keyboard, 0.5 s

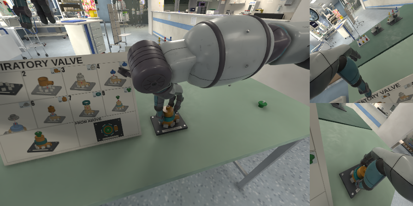R 48 320 349, 0 100 0, 66 -1 75, 50, tips 21 22 153, 33 93 154, 8 93 154. L -339 25 431, -1 100 0, 27 0 -96, 119, tips 21 14 152, 30 -130 154, 6 -130 154. Base. Camera 381, 0 62 79, 100 0 0

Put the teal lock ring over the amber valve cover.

R> z3 thumb -3 -18 3 index 1 12 2 middle -1 11 2
